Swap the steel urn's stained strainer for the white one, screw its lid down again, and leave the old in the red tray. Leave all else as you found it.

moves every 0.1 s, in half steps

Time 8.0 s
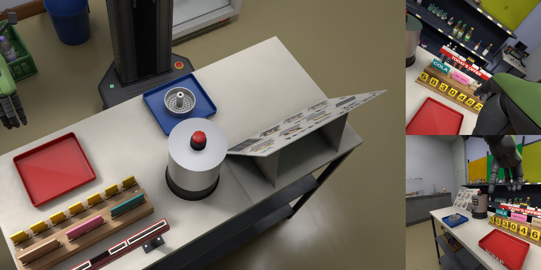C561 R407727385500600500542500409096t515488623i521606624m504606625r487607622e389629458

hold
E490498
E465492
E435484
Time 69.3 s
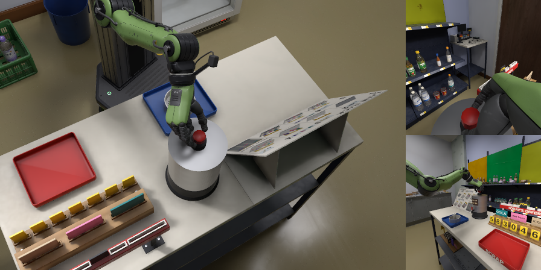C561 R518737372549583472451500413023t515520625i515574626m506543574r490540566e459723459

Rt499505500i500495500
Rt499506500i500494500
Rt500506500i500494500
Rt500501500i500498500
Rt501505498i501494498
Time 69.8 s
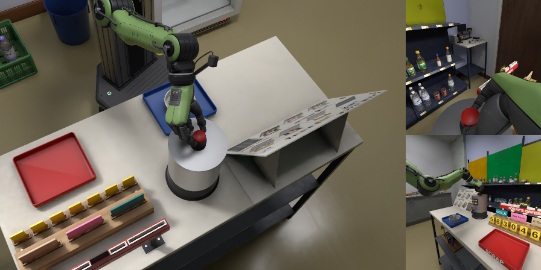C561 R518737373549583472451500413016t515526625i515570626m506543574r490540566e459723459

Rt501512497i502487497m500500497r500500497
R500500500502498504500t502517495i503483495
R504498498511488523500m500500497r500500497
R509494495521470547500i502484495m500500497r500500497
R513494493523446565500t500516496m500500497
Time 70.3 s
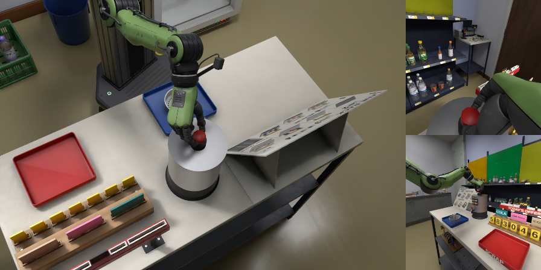C561 R518737372536592483460499408014t516527624i516568625m506543570r490540562e465719457

R513496495518424571500m500500497r500500497
R512498499508412569500
R510498503496404566500m500500497r500501497
R507500507484402565500
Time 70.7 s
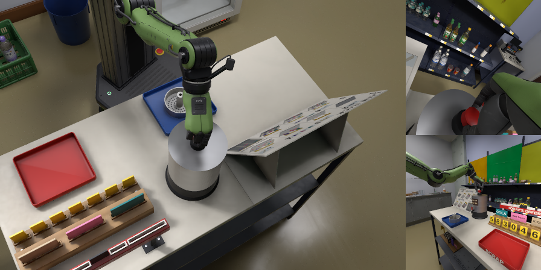C561 R518737372490599497520499402013t515528624i515569625m507543567r490540558e474711453

R507502511473404561500i502483496m500500497r500501498
R505504513459408558500
R502506514450412552500
R498506514448428544500m500501499r500502499
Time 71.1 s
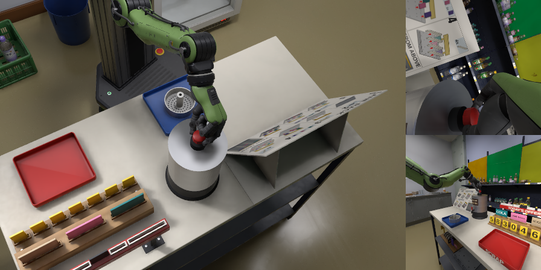C561 R519737373465582455578498437013t516528624i515569625m507543564r490541557e469720459

R499506512454446533500
R499504508472470517500
hold
hold
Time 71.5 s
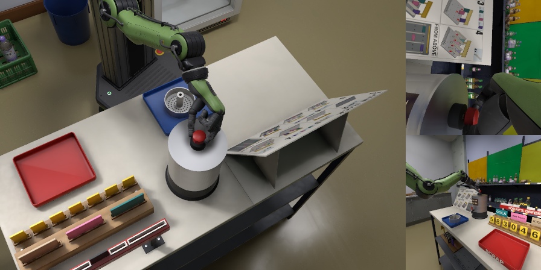C561 R519737373469564430591500460014t516528624i515569626m507544563r490543556e462727464

R500498502500500500500
Rt500511497i502486496m500501500
R500498500504504498500t500504499i501495499m500501500
R500498500511510495500t500499500i500501500m500499500
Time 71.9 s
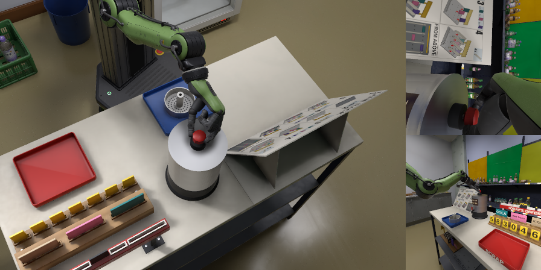C561 R519737373469565431591500459015t516528624i515570626m507545563r490543556e462726463

R500496496528530483500t500498500i500502500m500499500
R501494490546552471500t500497500i500503500
R499492488551572458500t500495500i500503500
R497494488548584449500t500494500i500503500m500499505r500498504
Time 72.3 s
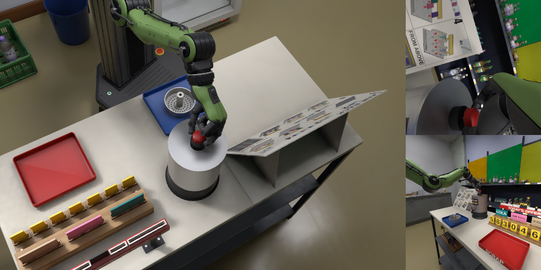C561 R519737373466587464571499430019t515524624i515574626m507544563r490543556e471718457

R493494489537590444500i500501500m500500506r500499505
R491494493527596439500i500499500m500501507r500499505
R490496497513596437500m500500506r500499505
R490500501503594436500m500500505r500499505
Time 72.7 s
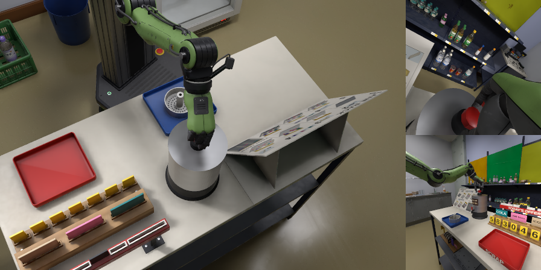C561 R519737372497600499510499400024t515520624i515574626m507544571r490541562e474711453

R490502503494586435500m500500502r500499504
R489502505486574434500m500500501
R491504507479554439500
R493504507478534449500
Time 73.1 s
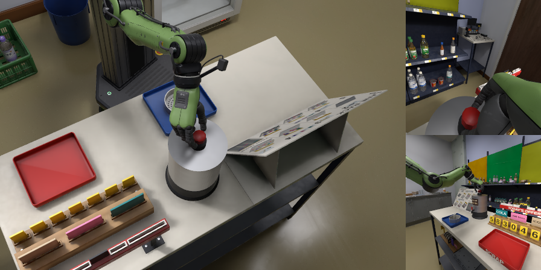C561 R518737372539590481457499410024t515520624i515574626m507543574r490540566e464720457

R496502504485516470500
hold
hold
hold
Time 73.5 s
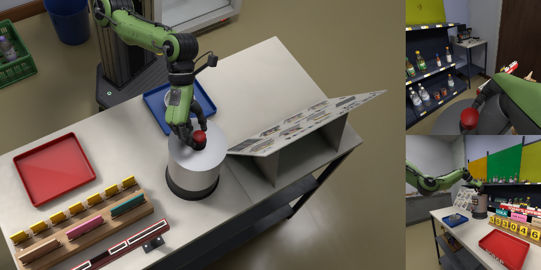C561 R518737372549583472451500413024t515520624i515574626m507543574r490540566e459723459

hold
hold
Rt499504500i500494500
hold
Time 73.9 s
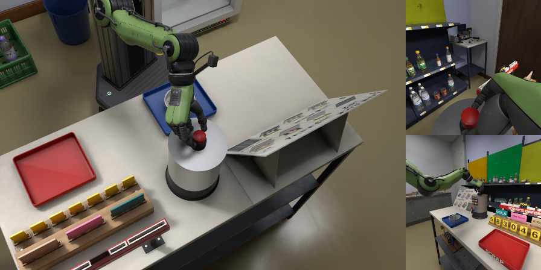C561 R518737373548583472451500413022t515521624i515573626m507543574r490540566e459723459

Rt500504500i500494499
Rt500504500i500498499
Ri500499500
Rt500499500
Rt500505499i501493499r500500499
Rt501512497i502486496m500500497r500500497
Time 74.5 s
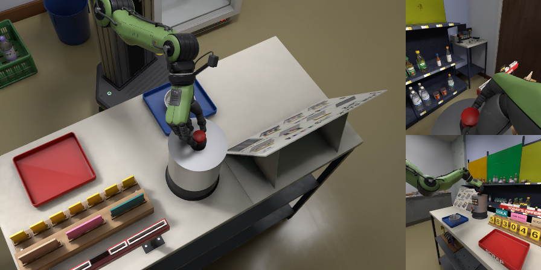C561 R518737372548583472451500413015t515526624i515569626m507543574r490540565e459723459

Rt502516496i503482495
Rm500500497r500500497
R502496500507494513500t501516496m500500497r500500497
R506494497516480534500m500500497
R511494495522458555500m500500497r500500497
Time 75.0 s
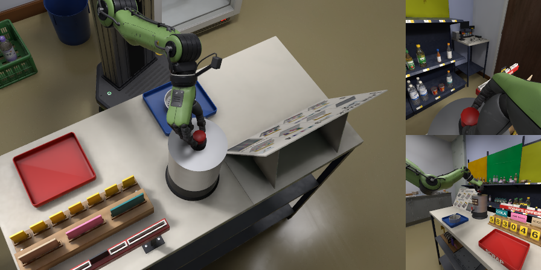C561 R518737372540589480456499410014t516527624i516568625m507544569r490540561e463720458

R513494495520434569500m500500497
R512496497514416572500m500500497r500501497
R512498501502406569500
R509500505490404565500i502483495m500501498r500501498
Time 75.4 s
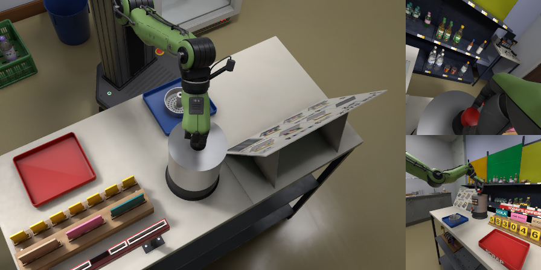C561 R518737372496600499512499401014t515527624i516568625m507544565r490541557e474711453

R507502509479404562500
R505504513467406561500
R502504514455408557500t501515496m500501499r500501499
R500506516448420550500
